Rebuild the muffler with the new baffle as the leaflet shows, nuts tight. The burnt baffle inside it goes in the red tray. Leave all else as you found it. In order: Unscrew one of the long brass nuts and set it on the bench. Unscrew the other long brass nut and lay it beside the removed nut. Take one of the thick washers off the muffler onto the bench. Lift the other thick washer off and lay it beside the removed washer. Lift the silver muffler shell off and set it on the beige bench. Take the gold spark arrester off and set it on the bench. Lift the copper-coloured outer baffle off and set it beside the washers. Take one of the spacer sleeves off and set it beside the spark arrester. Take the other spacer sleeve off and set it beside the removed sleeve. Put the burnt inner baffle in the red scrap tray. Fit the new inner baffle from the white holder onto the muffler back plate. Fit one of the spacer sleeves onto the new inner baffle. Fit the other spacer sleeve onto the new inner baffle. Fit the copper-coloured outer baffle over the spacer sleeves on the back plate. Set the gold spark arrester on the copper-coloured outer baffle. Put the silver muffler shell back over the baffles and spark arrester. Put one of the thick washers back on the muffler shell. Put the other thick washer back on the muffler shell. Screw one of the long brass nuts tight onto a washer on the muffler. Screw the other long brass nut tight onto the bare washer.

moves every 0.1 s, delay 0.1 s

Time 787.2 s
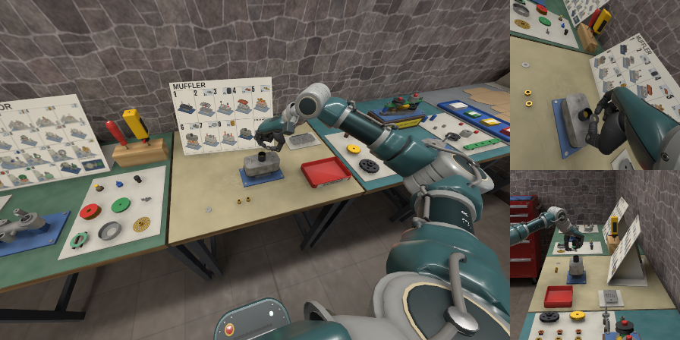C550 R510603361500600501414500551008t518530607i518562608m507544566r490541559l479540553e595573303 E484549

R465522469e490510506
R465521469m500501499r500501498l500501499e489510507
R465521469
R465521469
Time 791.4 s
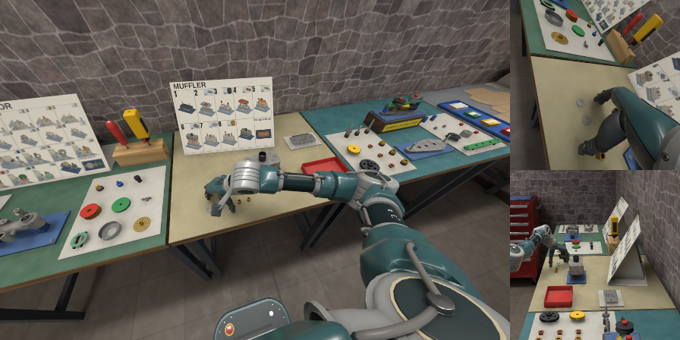C550 R471633328500600500417500555090t515496624i523600626m506602625r490541566l478539559e573594311 E484549

R523470522500513500500m500495500
R526469526500515500500t500504500m500499500
R527469527500516500500t500501500m500499500
R527468527500515499500m500499500
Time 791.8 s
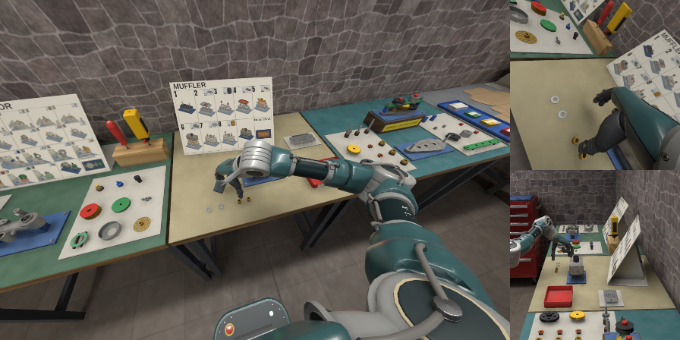C550 R482618339500600500432500573083t515499624i523596626m506597625r490541566l478539559e580585311 E484549

R526469526500515499500t500498500
R526469526500515499500
R527469527500515500500e508480500
R527468527500515500500
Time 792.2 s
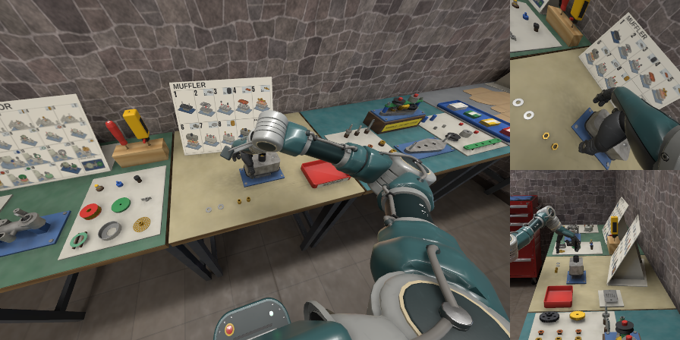C550 R492606349500600500447500585084t515498624i523596626m506597625r490541566l478539559e583580311 E484549

R527468527500516499500
R523482523500514499500
R518505518501511500500
R512527511501508500500
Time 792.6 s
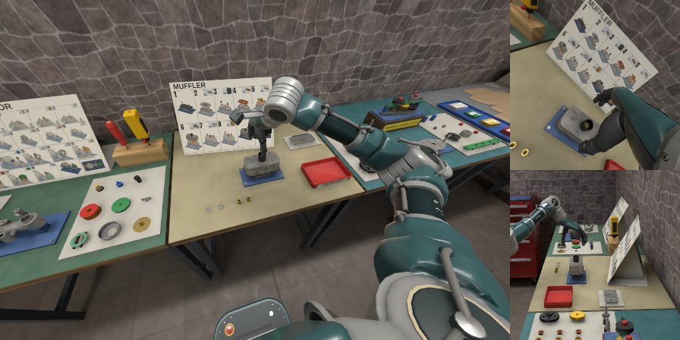C550 R504595360500600499468501595084t515497624i523596626m506596625r490541566l478539559e585573311 E484549

R505540504
R500543499
R499539498
R499529498
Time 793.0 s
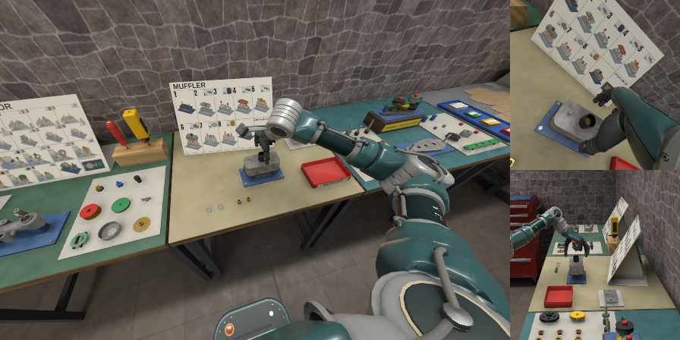C550 R507610364500600500474500597084t515497624i523596626m506596625r490541566l478539559e588579308 E484549

R499520498
R499511498
hold
hold
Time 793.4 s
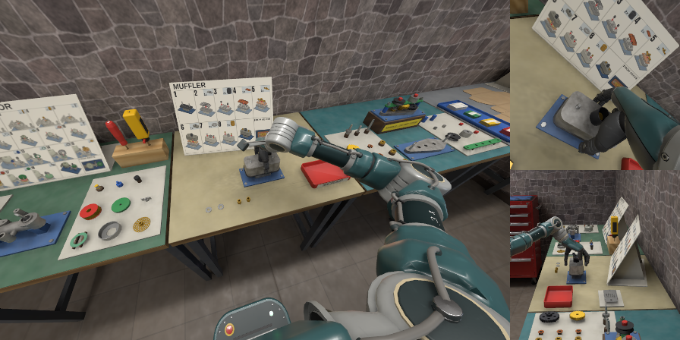C550 R507619364500600500474500597084t515497624i523596626m506596625r490541566l478539559e588583306 E484549

R499499499
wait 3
Rt500503500i500498500m500497500
Rt500505500i500496500m500495500
Rm500495500
Rt500505500i500496500m500495500
Rt500504500i500496500m500495500
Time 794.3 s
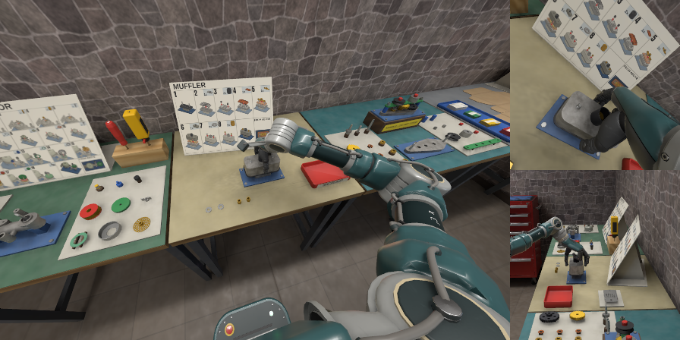C550 R507620364500600500474500597076t515502624i523593626m506592625r490541566l478539559e588583306 E484549

Rt500505500i500496500m500495500
Rt500504500i500496500m500495500
Rt500504500i500496500m500495500
Rt500504500i500496500m501500500
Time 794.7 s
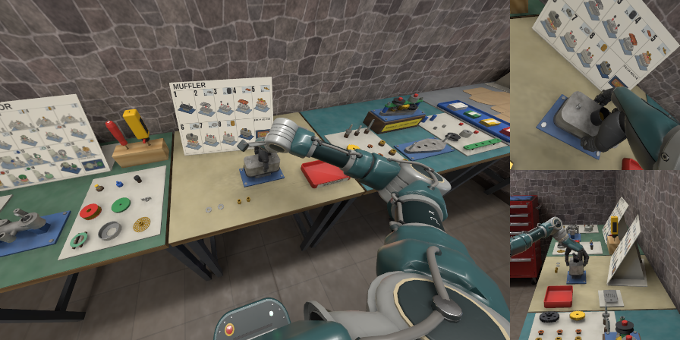C550 R507619364500600500474500597065t515507624i523587626m506587625r490541566l478539559e588583306 E484549

Rt500499500i500496500m500501500
Rt500505500i500498500m500497499
Rt500517499i500493500m500491499r500500498l501501498
Rt501528496i499488499m500486497r500500497
Rt502529495i499486499m500485497l501500497
R499498499t502530495i499484499m499484497r500500497l500500498
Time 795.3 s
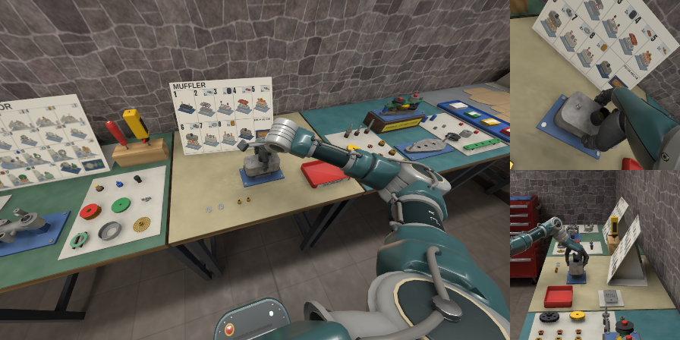C550 R507620364500600500474500597060t515510624i523585625m507585625r490541564l479540557e588583306 E484549

R499492499r500500497l500500498e500494502
R499485499l500500498
R500477499r499500497l500501498
R500472499
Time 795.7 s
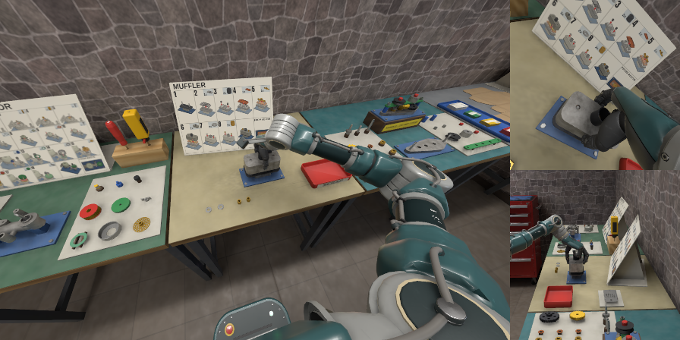C550 R507614363500600500474500597060t515510625i523585626m506585625r490541560l479540554e588580307 E484549

R500469499r500501497l500501498
R499468499
R499464499
R498458499r500501498l500501498
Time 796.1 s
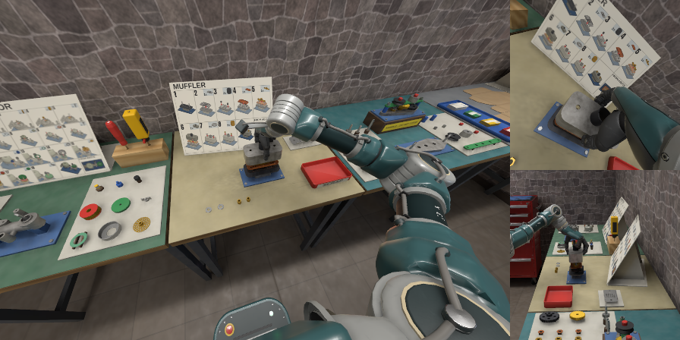C550 R507601364500600500474500597060t515510625i523585626m506585625r490541558l479541552e587576309 E484549

R493457497
R485463495e484484514
R472487493
R462512491
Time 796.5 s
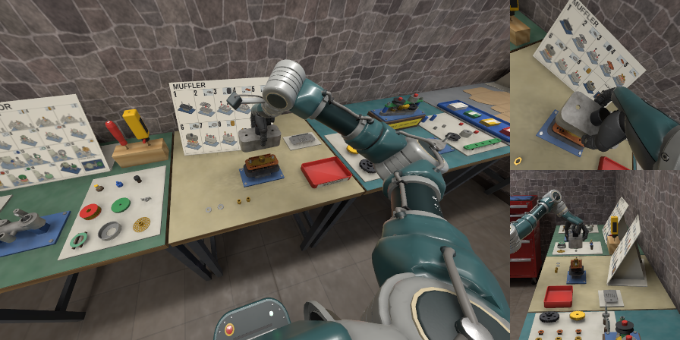C550 R503587363500600500474500597060t515510625i523585626m506585625r490542556l478542551e583571313 E484549

R458526489
R458528488
R458528488
R458528488
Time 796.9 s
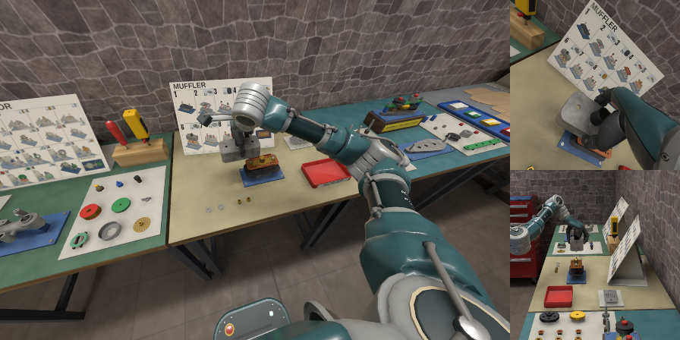C550 R483600358500600500474500597060t515510625i523585626m506585625r490542556l478542551e566577320 E484549

R458527488e468513507
R460529489500501500500e469513505
R468534491e476517500
R478540493e485520496
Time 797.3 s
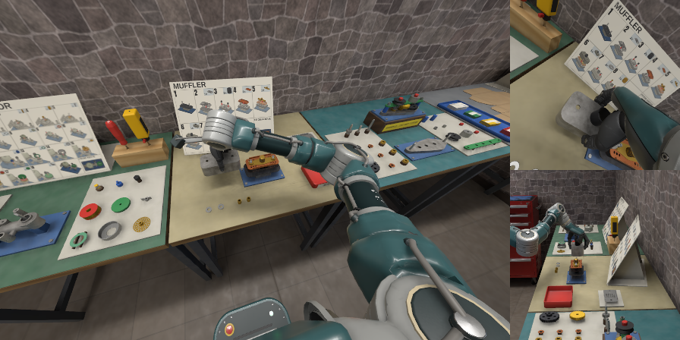C550 R468611355500600499475501597060t515510625i523585626m506585625r490542556l478542551e556581322 E484549

R490539496500500501500e495519494
R497534498e501515494
R500524499e502511495
R499515498
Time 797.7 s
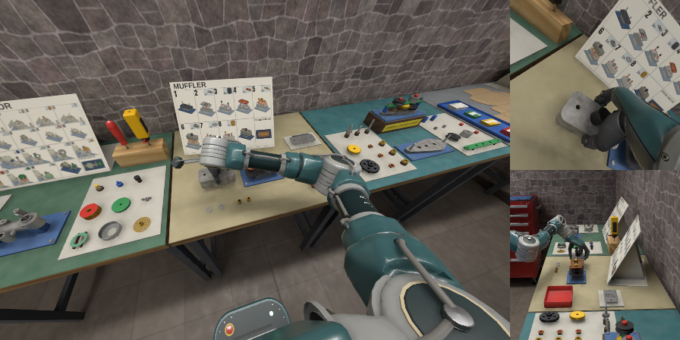C550 R464628354500600499475501597060t515510625i523585626m506585625r490542556l478542551e552589320 E484549

R499507498
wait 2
Rt500523497i499489499m500488498r499501500
R500497500t500508500i500496500m500496500r500501500
R500491500t500499500i500501500m500501500r500499500
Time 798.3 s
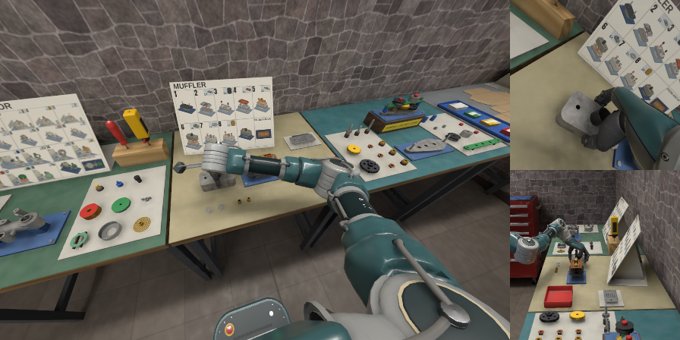C550 R464631353500600499475500597060t515510625i523585626m506585625r490542556l478542551e552592319 E484549

R499485499t500499500i500501500m500501500r500499500
R499481498t500499500i500502500m500502500
R499481498t500499500i500502500m500502500
R500488499t500494500i500506500m500506500r500500502l500499501
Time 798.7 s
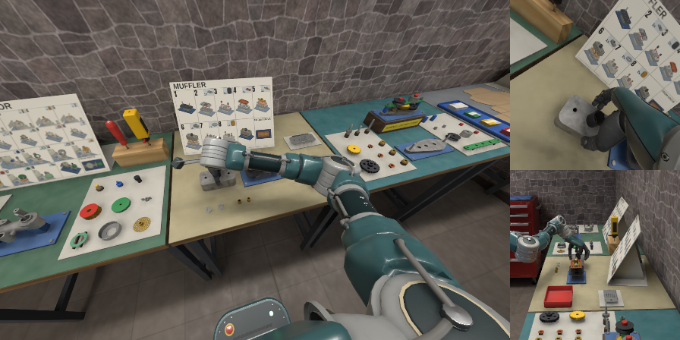C550 R464624354500600500475500597064t515507625i523587626m506587625r490542556l478542551e552589320 E484549

R499496499t500492500i500507500m500507500r500500504l500498504
Rt500494500i500504500m500505500r500499503l500499503
Ri500502500r500499506l501499505
R500498499t500502500i500498500m500497500r500499507l501499506
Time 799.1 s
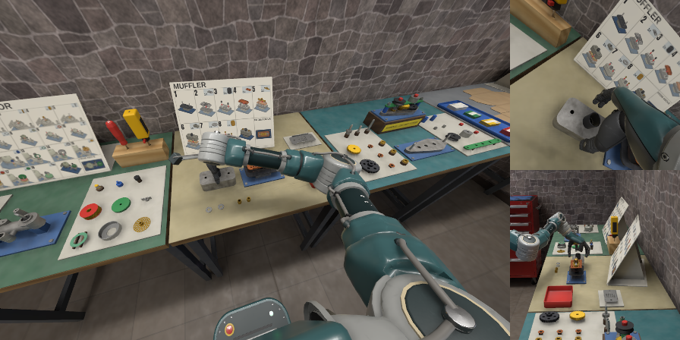C550 R464622354500600499475500597078t515500625i523593626m506593625r490541560l478540554e552588320 E484549

R502492499t500508500i500493500m500491500
R505486500t500511500i500490500m500488500
R513481502t500510500i500490500m500488500
R522479504t500510500i500489500m500488500
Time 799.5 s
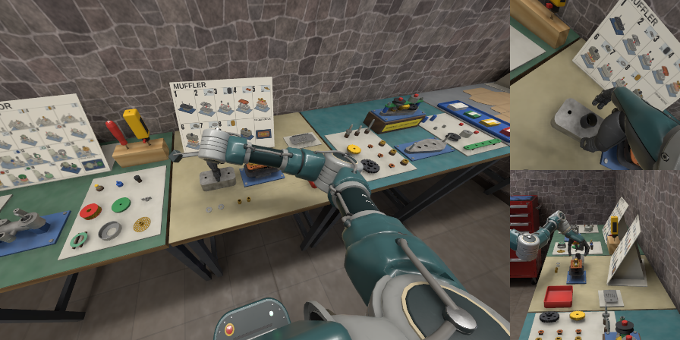C550 R465619354500600499475500597065t515506625i523587626m506586625r490540566l479539560e553587321 E484549

R530480506t500509500i500489500m500490500e527486498
R534482507t500509500i500495500m500495500
R536483507t500503500i500495500m500497500
R535484507t500502499i500496499m500497499r500500499l500500499
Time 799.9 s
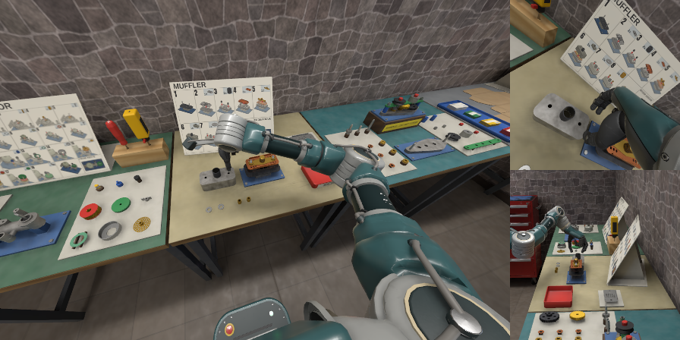C550 R477611357500600500475500597041t515518625i523575626m506573625r490540566l479539560e563582320 E484549

R535484507500499499500t500501500i500497500m500498500l501500500
R536483508t500502500i500499500m500499500l501500500
R537484508t500506499i500498499m500498499r500500499l500500499
R535487507t500501500i500499500m501500500r500500501l499500500
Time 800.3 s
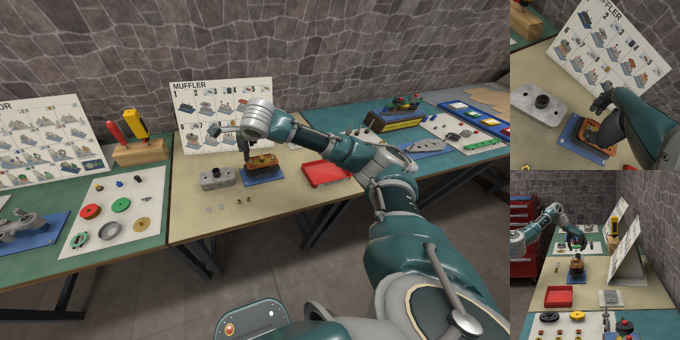C550 R493604360500600500474500597036t515520625i523571626m506571625r490540566l479539559e576578315 E484549

R530500506t500501500i501500500m500501500e525494485
R523515504r500500501l500500501e521499485
R512525502i500501500
R503527500
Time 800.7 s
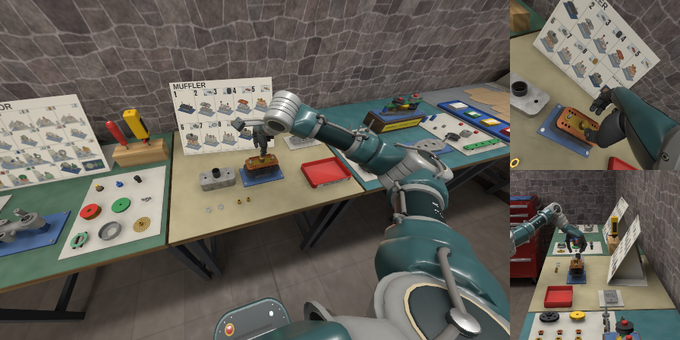C550 R507606363500600499474501597034t515522624i524571625m506571625r490540566l478539560e588577308 E484549

R499522499
R499515498
R500507498
hold
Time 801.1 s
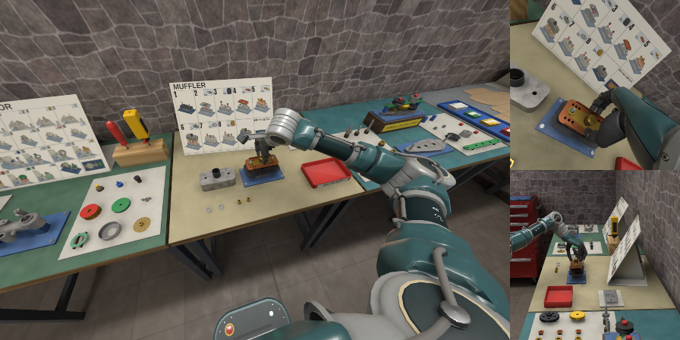C550 R507614363500600499474501597034t515522624i523571625m506572625r490540566l478539560e588579307 E484549

hold
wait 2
Rt500505500i500495500m500496500
hold
Rt500505500i500495500m500496500
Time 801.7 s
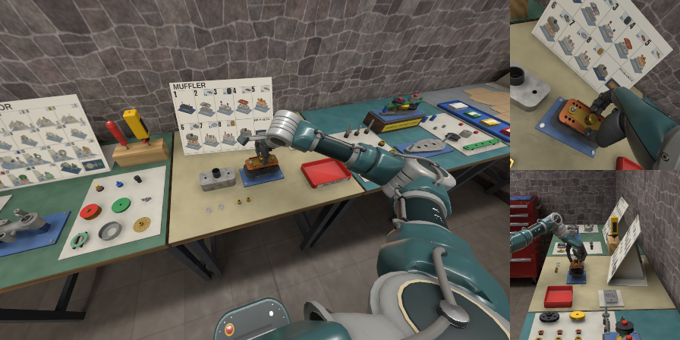C550 R508614364500600500474501597028t515526624i524568625m506569625r490540566l478539560e589579307 E484549

Rt500504500i500495500m500496500
Rt500504500i500495500m500496500
Rt500504500i500495500m500496500
Rt500504500i500495500m500496500
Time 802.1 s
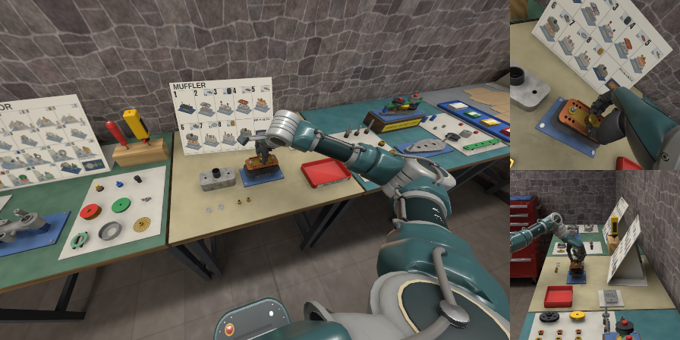C550 R508614364500600500474500597018t516530624i524563626m506564625r490540566l478539560e589579307 E484549

Rt499502500i500500499m500496500
Rt500499500m500496501
Ri500501499m500495500
Rt500504499i500498500m500500499
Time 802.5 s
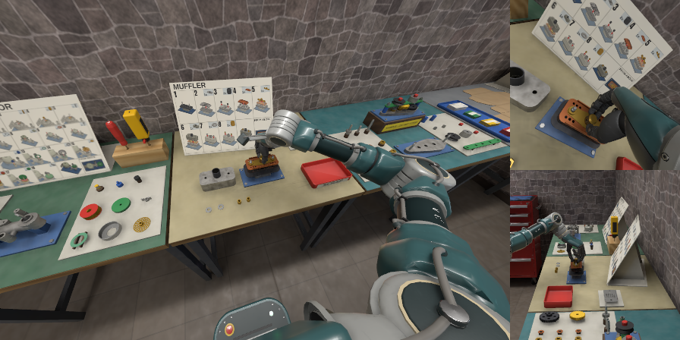C550 R508614364500600500474500597017t515530625i524563625m506561626r490540566l478539560e589579307 E484549

Rt500509498i499496500m500498498r500500498l501500499
R499500498r500500497l501500497
Rt501509498i499496499m500496499
R499496499i499495498m500496498r500500497l501500497
R499490499r500500497l501500497
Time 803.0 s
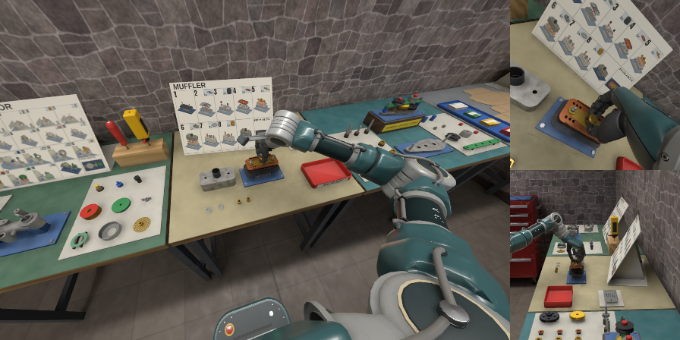C550 R507614363500600500474500597014t515532624i523563626m506561625r490540564l479539557e589579307 E484549

R499480499
R499472499m500497499r500500497l500500498
R504472495r500500497l500500498
R512479488
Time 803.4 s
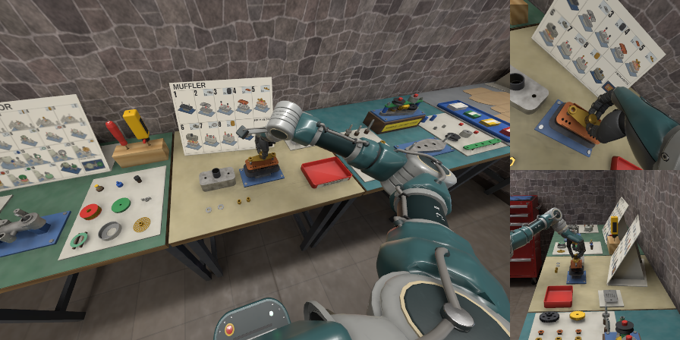C550 R508605363500600500474500597014t515532624i523562625m506560625r490540560l479539554e588576308 E484549

R521495481r500501497l500501498
R526515475
R528529473
R529533473
